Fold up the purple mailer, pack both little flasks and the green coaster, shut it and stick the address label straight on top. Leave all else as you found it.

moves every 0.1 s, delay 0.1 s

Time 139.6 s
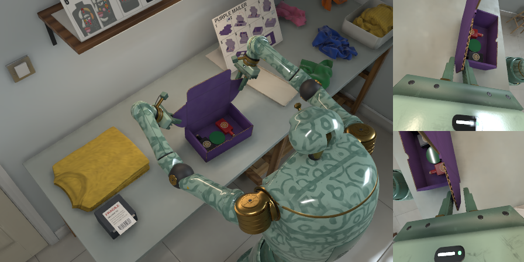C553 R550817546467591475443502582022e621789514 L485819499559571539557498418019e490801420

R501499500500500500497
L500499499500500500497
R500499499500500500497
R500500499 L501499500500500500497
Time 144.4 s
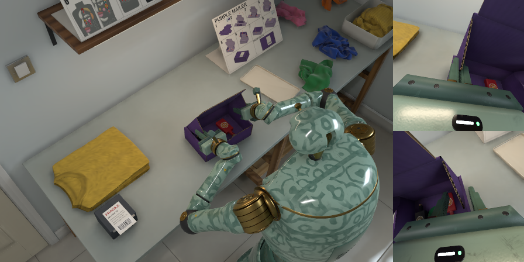C553 R551825524458562566586503552047e641803515 L505826490442529576579497562002e500835391

R504496495499499499500
R515488482496497495500
R524479473493493492500
R525473474493487491500
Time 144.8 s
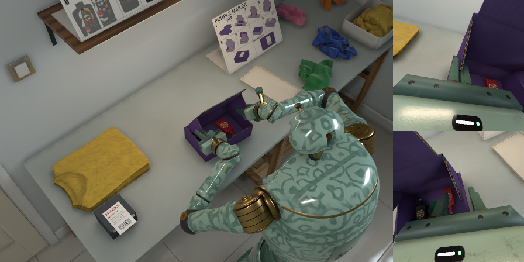C553 R556822519458566562584502555047e642802515 L505826491442529576579497562002e500835391

R522470480494481490500
R516468489495475490500
R511467495496472491500
R509467498497471492500e520486501
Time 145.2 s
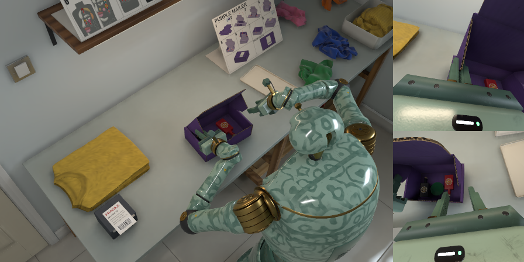C553 R564809512452577543563496578047e650792518 L505826491442529576579497562002e500834391

R506467499497470493500e513488501
R502468499497470493500e503486502
R497469500497470492500e491484503
R491470502497470492500e480483503
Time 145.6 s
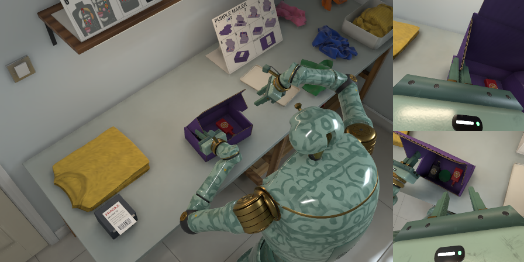C553 R566795511448584516522495597047e656785519 L505826491442529576579497562002e500835391

R486471503496470492500e471481503
R481472504497471492500e464478501
R476475506497471493500e456476498
R468480508498472493500e448477493
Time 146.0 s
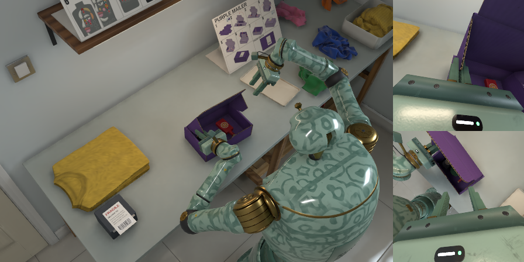C553 R561784512455589493482499598047e644777520 L505826491442529576579497562002e500834391

R462488511498475494500
R458498512499481495500
R461509511500488497500
R467521507501495499500
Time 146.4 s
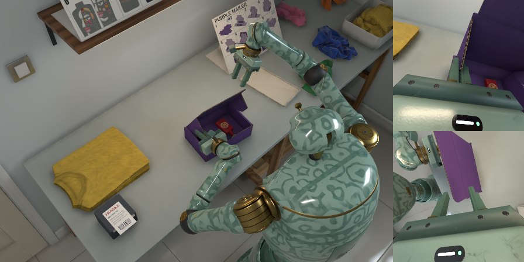C553 R543779517472592473445507583047e620767515 L505826491442529576579497562002e500834391

R477523504501499500500
R489514502
hold
hold
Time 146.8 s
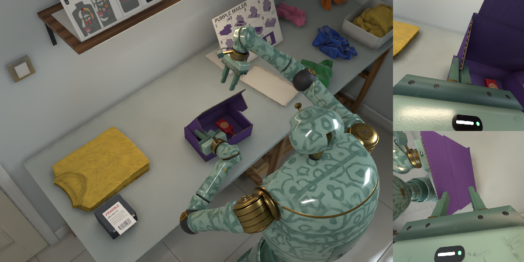C553 R535786518474592473442507581047e609769510 L505826491442529576579497562002e500834391

hold
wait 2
R499500500
hold
R500500500
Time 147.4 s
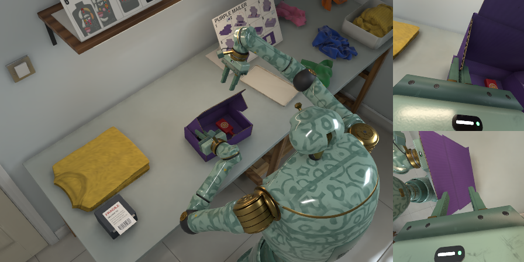C553 R535786519473593473443507582047e609769510 L505826491442529576579497562002e500834391

hold
hold
R503504494499500500500
R507509489498499499500
R509511488
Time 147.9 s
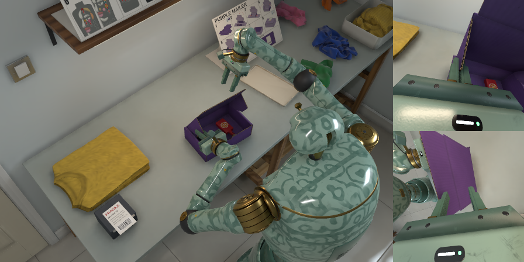C553 R535787518473592473443507582047e610770511 L505826491442529576579497562002e500834391

R508511490
R507513490
R506518491
R505521493
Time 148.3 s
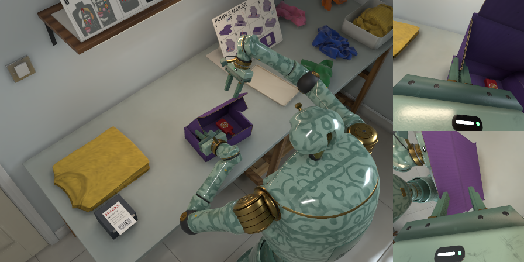C553 R539792513474592472442509581047e615775513 L505826490442528576579497562003e500834391

R504524495
R502524497
R500523500
R498520503e499518498
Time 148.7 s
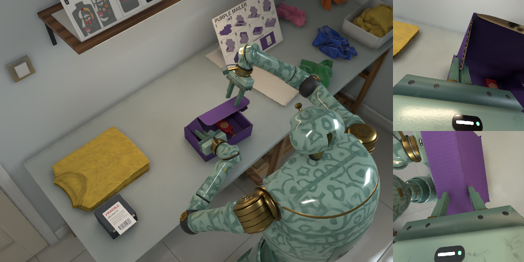C553 R540801510474592471442509581047e618782514 L505826490442529576579497562002e500834391

R496518507
R494518509
R494514509500500499500 L500497500500500500506
R496510505
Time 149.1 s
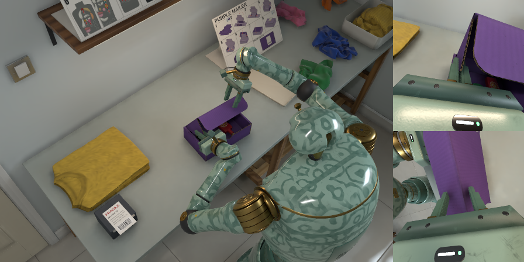C553 R539806513474592471442509581047e617787513 L505827491441530575578497562003e500835392

L501498500
R499504501
hold
hold
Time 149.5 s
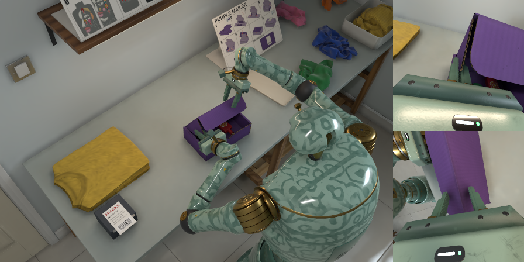C553 R538807514475592471442510581047e615787513 L505826491441530575578498562002e500835392

hold
R499503500500500500490 L501498500501500500527
R499503500500500500490
R500502500501500500490
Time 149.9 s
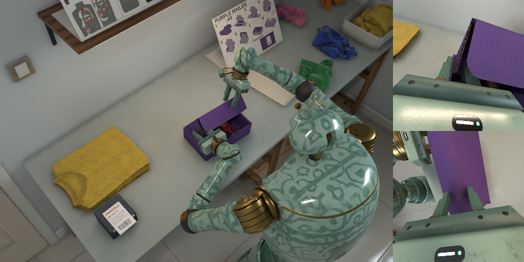C553 R538808514475592470442510581038e615787512 L505826491441529575578497562029e500835392

R500502500501500500490
R500501500500500500490
hold
L505499491498502499500
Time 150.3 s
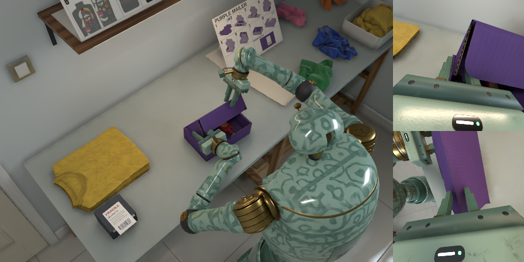C553 R538808514475592471442510581029e615787512 L505826491441529575578497562030e500835392

L513500476494504497500
L513500468490505495500e499503482
L506500470489507494500e492497482
R500502500500500500500 L496499477488509493500
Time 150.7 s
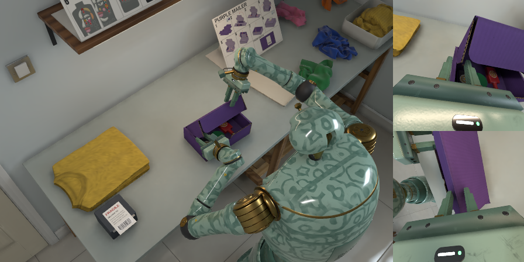C553 R538808514475592471442510581027e615787512 L509826482446538576581499558029e500836387

L487498483488510492500
L481497486489511491500
L480497487489511491500
L480496486489511491500
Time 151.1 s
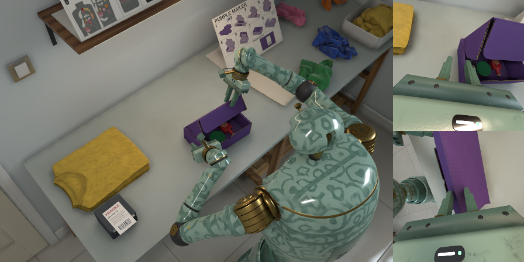C553 R538808514474592471442509581027e615788512 L503825473466557574590497544029e492830378

L480495486489510492500
L480495486489511492500
L480496486489511491500
L485496489492508493500
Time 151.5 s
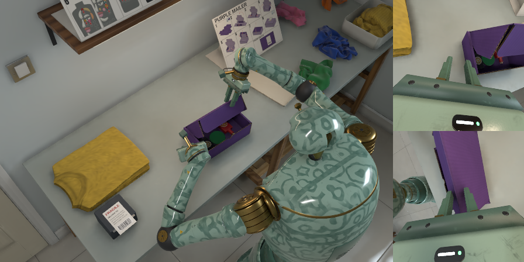C553 R538808514474592471442509581027e615788512 L495823467485572568595492529029e481817370

L494497494
L499499499499501499500
L500500500
hold
